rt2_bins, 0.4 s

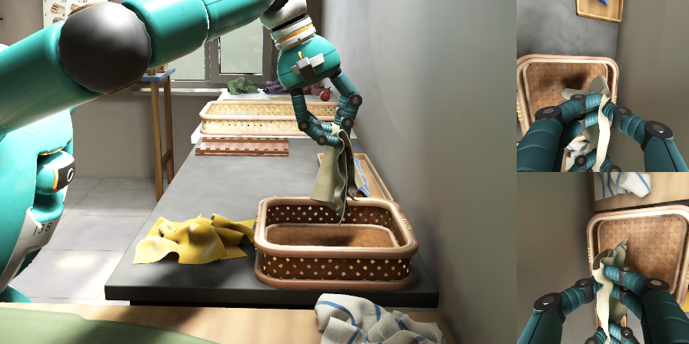R 637 -134 205, 43 0 -90, -90 0 -43, 0, tips 0 -6 143, 12 8 145, -12 8 145. L 637 -46 204, 43 0 -90, 90 0 43, 0, tips 0 7 143, 12 -9 145, -12 -9 145. Base. Camera 554 -991 391, -4 96 -27, 100 4 0

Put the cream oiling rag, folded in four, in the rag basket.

0 172 120 120 127 108 127 255 128 128 128 128 128 128 128 128 128 172 121 120 127 107 126 255 128 128 128 128 128 128 128 128 128 128 128 128
